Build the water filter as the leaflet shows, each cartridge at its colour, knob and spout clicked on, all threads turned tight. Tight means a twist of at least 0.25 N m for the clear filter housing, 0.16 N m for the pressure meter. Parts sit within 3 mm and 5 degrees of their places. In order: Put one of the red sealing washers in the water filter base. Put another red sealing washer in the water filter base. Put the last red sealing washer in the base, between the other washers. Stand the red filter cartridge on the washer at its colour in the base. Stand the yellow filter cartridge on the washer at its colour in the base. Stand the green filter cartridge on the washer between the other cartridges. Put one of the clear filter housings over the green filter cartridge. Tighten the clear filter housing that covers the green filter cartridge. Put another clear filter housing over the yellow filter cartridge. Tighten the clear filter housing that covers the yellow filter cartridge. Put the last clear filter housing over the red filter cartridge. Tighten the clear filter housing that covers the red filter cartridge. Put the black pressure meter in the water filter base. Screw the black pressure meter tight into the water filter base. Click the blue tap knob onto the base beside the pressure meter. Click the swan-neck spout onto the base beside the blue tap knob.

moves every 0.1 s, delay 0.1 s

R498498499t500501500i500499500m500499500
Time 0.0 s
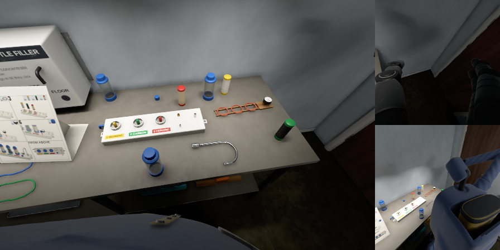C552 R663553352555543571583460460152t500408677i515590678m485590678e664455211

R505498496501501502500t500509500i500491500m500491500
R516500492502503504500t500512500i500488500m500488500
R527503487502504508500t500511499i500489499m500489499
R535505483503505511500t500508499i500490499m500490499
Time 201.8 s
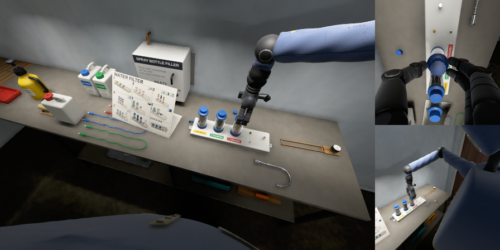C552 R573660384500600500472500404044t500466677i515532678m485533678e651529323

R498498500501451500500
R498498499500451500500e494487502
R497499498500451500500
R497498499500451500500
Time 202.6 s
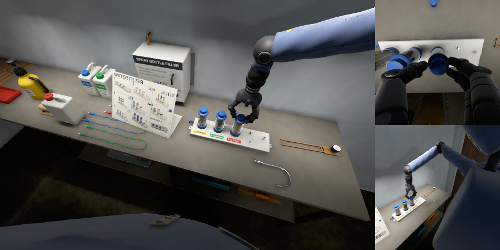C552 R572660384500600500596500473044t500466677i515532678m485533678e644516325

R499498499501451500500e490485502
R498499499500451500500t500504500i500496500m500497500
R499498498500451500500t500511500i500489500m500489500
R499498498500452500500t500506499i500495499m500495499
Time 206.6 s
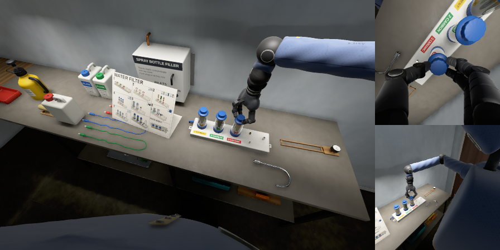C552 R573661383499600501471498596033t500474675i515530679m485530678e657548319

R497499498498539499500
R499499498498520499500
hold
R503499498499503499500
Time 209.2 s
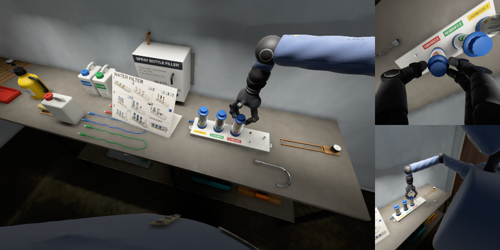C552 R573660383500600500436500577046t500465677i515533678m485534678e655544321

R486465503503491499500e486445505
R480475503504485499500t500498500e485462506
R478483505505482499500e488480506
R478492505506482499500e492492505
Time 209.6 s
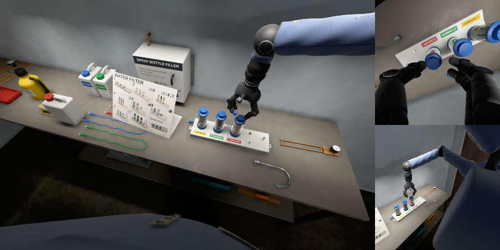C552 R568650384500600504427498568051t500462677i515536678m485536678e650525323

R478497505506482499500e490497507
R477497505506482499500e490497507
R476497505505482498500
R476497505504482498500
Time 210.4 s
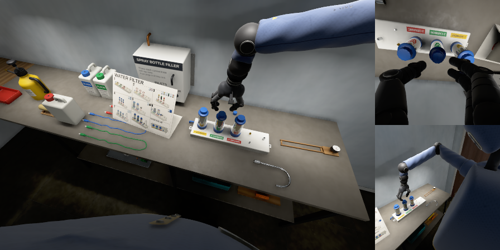C552 R549647390499599516402496517051t500462677i515536678m485536678e638520331

R476498506496482497500e475493514
R476498506495482498500
R477498506495482498500
R478498506495482498500
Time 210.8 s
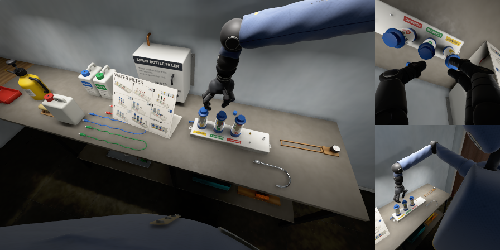C552 R539647393499600510401500489051t500462677i515536678m485536678e627517337

R478498506495482498500
R477499507495482499500
R480505506497485499500
R484511504498488499500e479505510
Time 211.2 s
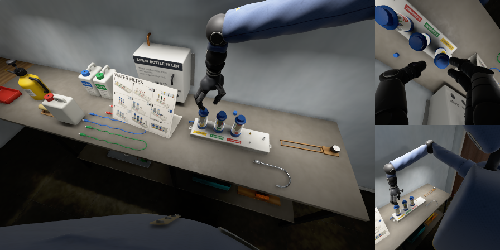C552 R531647395499600503406500465051t500462677i515536678m485536678e615516343

R491508501499493500500
hold
hold
hold
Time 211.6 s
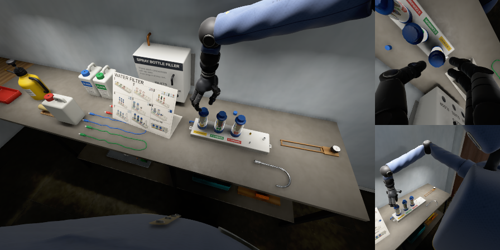C552 R526650397500600499412500452051t500462677i515536678m485536678e610517345

R498499499
hold
hold
hold
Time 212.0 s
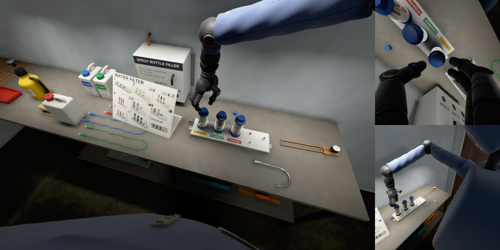C552 R526650397500600500412500452051t500462677i515536678m485536678e610517345

hold
R500507501
R501515503
R500518502
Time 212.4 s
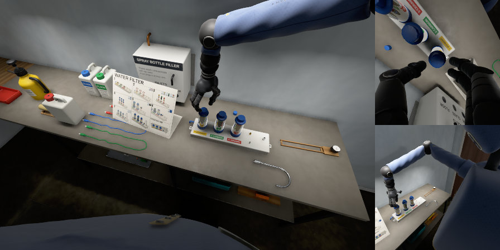C552 R526653397500600500412500452051t500462677i515536678m485536678e610518346

R499516501
R499513499
R499509499
R499504499
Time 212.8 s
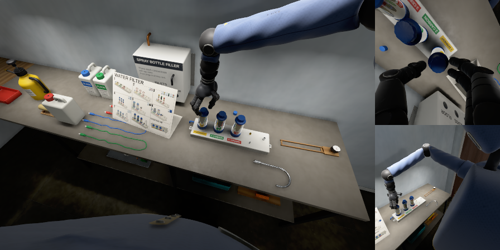C552 R526660397500600499412499452051t500462677i515536678m485536678e609524347

R499500499
hold
Rt500504500i500495500m500496500
Rt500512500i500487500m500488500
Rt500512500m500488500
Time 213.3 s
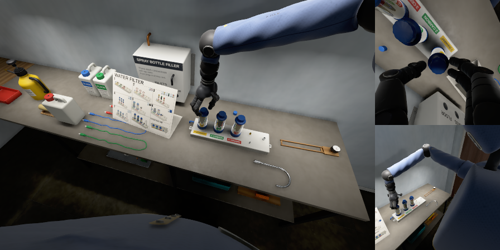C552 R526660398500600500412500452050t500463677i515535678m485536678e609525347

Rt500501500i500499500m500499500
Rt500504498i500496498m500497499
Rt500512496i500490497m500491497
Rt500520493i500484495m500484495
hold
Ri500485495
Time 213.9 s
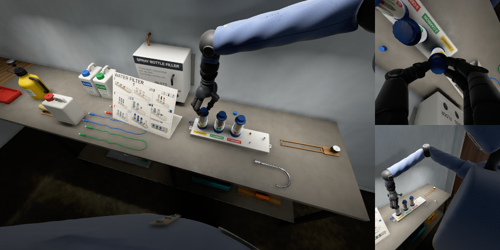C552 R526661398500600500412500452028t500474676i515525678m485526677e609525347

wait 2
R499498499500510500500t500526489i500478492m500480493e499504501
R499498499500520500500t500528488i500477491m500478492
R499498499500523500500i500477492m500477492
R498498499500523500500
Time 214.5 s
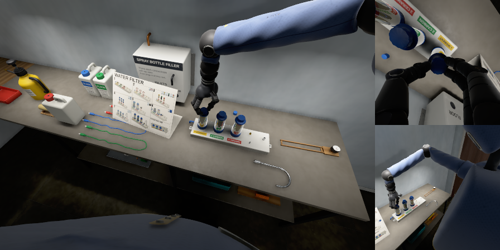C552 R527660397500600500405499469027t500475676i515524677m485526677e610526347

R498498499501524500500t500528488e501509501
R498498501501525499500i500480492m500476491
R498498502500526500500i500482493m500475491
R498498503500524500500
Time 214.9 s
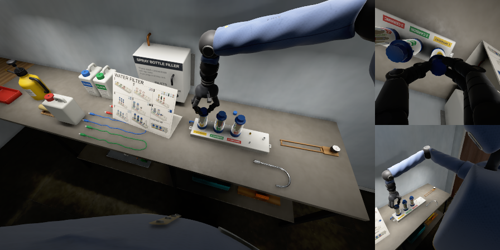C552 R526661397500600500400500501025t500475676i515519677m485527678e611529347

R499498504500516500500i500484493m500475492
hold
R499498506501504500500
hold
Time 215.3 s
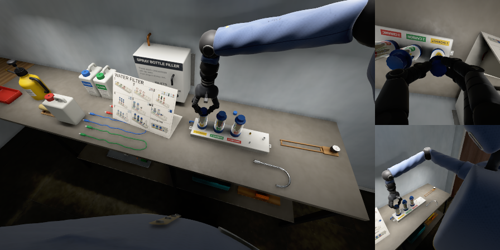C552 R526661396500600499401500517024t500476675i515517677m485529678e613532347

Rt500521492i500489495m500480494
R500498506t500507498i500496499m500493499
Rt500499500i500501500m500501500
Rt500498500i500502500m500502500
Rt500497500i500504500m500502500
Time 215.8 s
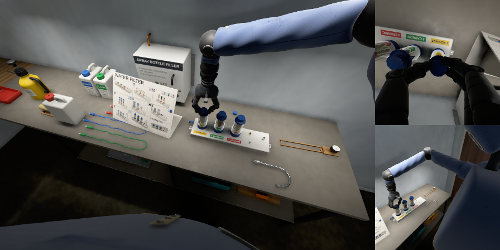C552 R526661396500600499402500518027t500474676i515517677m485530678e613532348

Rt500496500i500505500m500503500
Rt500491501i500517501m500507500
Ri500517500m500504500
Ri500515500m500501500
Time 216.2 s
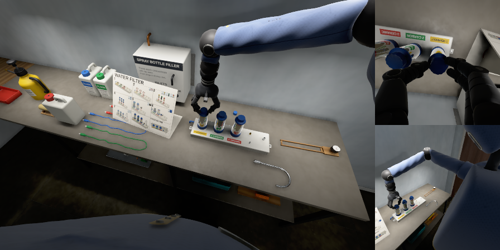C552 R526661397500600500402500520042t500467676i515529678m485535678e613532347

Ri500504500
R498498498i500498501
Rm500499500
hold
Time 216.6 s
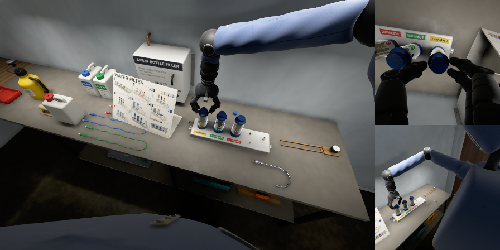C552 R526660397500600500402500520049t500464677i515536678m485535678e613532347

Ri500499500
hold
R499497499
R500484498
R504470496501500500500t500498500i500501500m500502500e507481494
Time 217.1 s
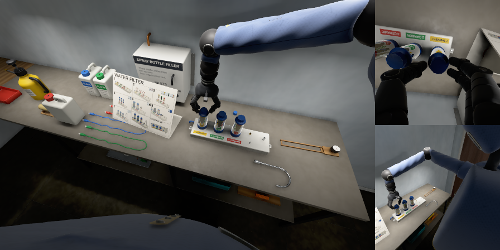C552 R526659397500600500402500520048t500464677i515535678m485535678e613532347

R519469490504499500500e525476485
R534476483509498501500
R543488479513497501500
R547499478516497500500
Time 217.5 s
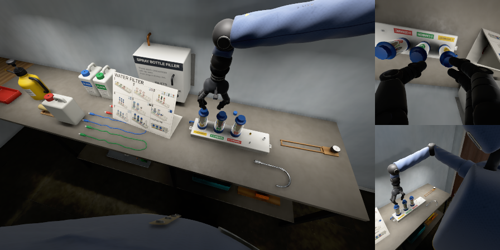C552 R535649393499600507402498518051t500463677i515536678m485536678e625523340

R547505477515498499500e555505464
R546505477513498498500e549505464
R546504477508497497500e544503464
R547504477503497496500e539502465
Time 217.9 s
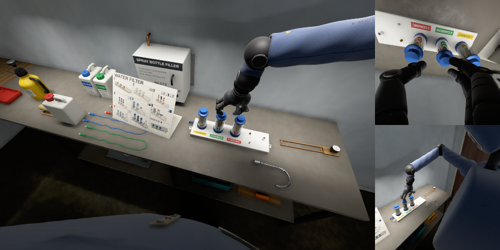C552 R555650385499596530401495514051t500462677i515536678m485537678e648523324

R548504479501498496500e535503466
R548504479500498496500e533502465
R548505480499498496500
R548506481498498496500
